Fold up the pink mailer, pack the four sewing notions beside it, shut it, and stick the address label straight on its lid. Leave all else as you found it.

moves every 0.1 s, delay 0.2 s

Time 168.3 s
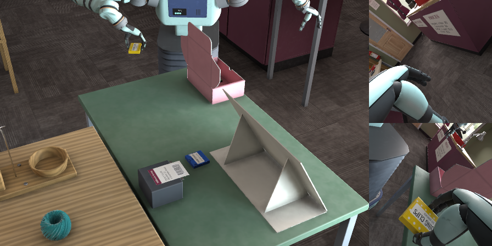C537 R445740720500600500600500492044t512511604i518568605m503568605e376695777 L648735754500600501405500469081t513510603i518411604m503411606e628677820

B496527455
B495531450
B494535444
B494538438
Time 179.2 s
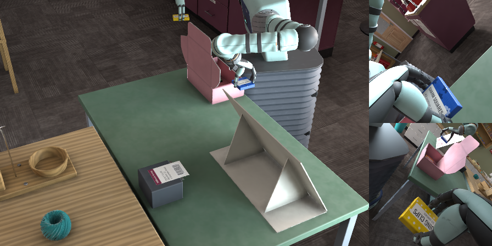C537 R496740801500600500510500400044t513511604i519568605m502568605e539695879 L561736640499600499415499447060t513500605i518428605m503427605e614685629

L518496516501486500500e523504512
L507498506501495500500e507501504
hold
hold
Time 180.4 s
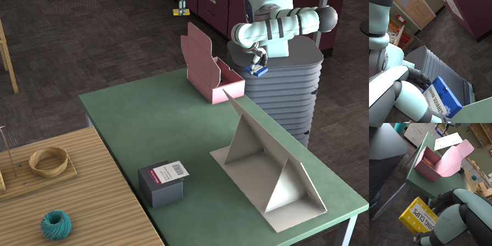C537 R497731801499600500510500400044t513511604i519568605m502568605e539691879 L571727649499600500433499426060t513500605i518428605m503427605e624668637

R500480500e501487497 L500480500e496471499
R500481500e501487497 L501481500e497473499
R501481500e501487498 L501481500t499477500m501510499e497474498
R501480500e501486497 L501480500e496473498
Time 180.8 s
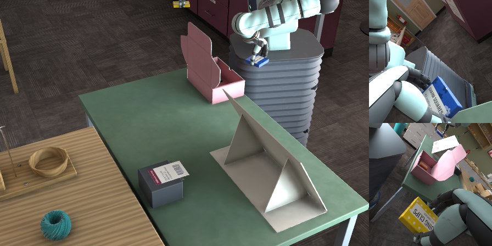C537 R497721801499600500510500400044t513511604i519568605m502568605e540684878 L571717649499600500433500426060t513500605i518428605m503427605e622652638

R501479500e501485497 L501478500e495471499
R500479501e501484497 L500477501e495470500
R500483501e501486497 L500481501e493472499
R500489501e501491497 L500488500t502477499e492476499
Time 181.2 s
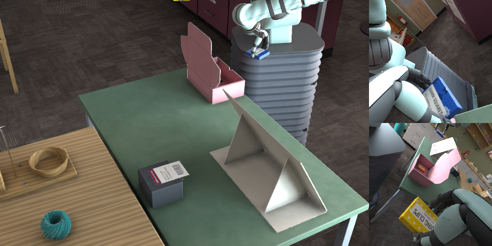C537 R496712801499600500510500400044t513511604i519568605m502568605e541676876 L571707649499600500433500426060t511500605i518428606m504427605e620636637

R500495500500500500500 Le493485501
hold
L500498501500500500500
hold
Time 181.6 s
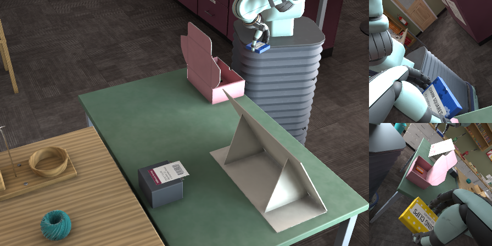C537 R496708801500600500510500400044t513511604i519568605m502568605e541674876 L571703649500600500433500426060t511500605i518428606m504427605e618629637

R502497500500500500500 L502498500
Ri499486498m501491498 B499501501
B495504509
Lt503477500 B486509524
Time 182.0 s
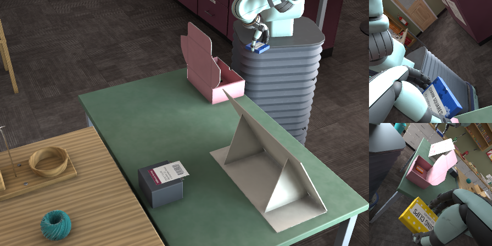C537 R496708801500600500510500400044t513511604i519568605m502568605e541674876 L570703649500600500433500426060t512500604i518428606m504427605e618630637

L504498498500500500500 B476515540
L507499497 B468520553
B462523561
B460524565
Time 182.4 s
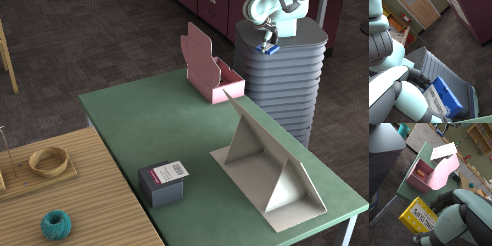C537 R500709788500600500519500402044t513511604i518568605m503568605e539674863 L587703643501600499440500420060t513500605i518428606m504428605e642629635

B461524564
B465521558
B472517547
Lt500477499 B481512532
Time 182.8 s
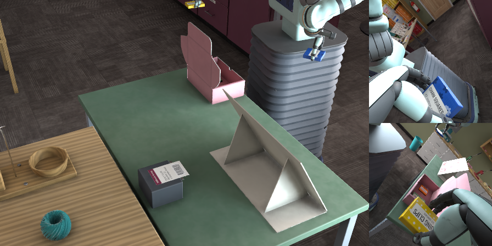C537 R514708761499600500535501406044t513511604i518568605m503568605e537674846 L626703634500600500454500411060t514500605i518428606m504428605e673629636

B491506515
hold
R495501501
hold
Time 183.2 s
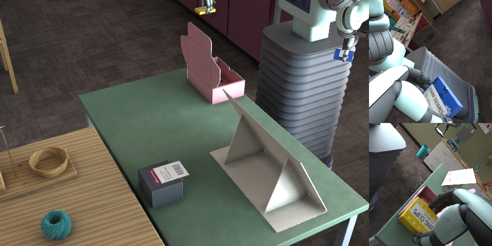C537 R524708748499600500545500410044t513511604i518568605m503568605e538674834 L648703633499600500463500407060t514500605i518428606m504428605e695630638

hold
hold
hold
hold
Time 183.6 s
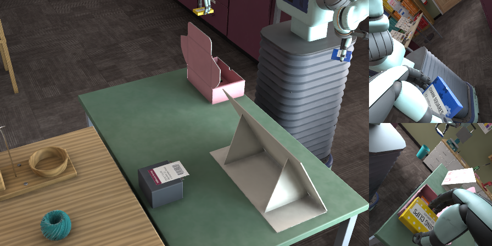C537 R522708748500600500545500410044t513511604i518568605m503568605e538674834 L646703633500600500463500407060t513501604i518428606m504428605e694629639

hold
R501519487 L478507508500494500500
R503538472 L457516515500488500500
R504545466 L450519516500487500500
